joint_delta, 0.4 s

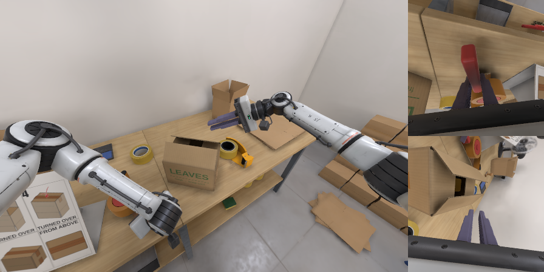R joints 75 26 -69 60 -56 59 -154, 631 4 265, 14 87 -47, 7 46 88, 14. L joints 86 24 -128 121 52 -99 -15, 376 247 43, 36 55 -75, -84 55 0, 22. Torso joints 370. Base. Camera 156 6 590, 78 5 -63, 7 -100 0

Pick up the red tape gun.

R489513505531500469529500 L513511517513507494514478 B500500500
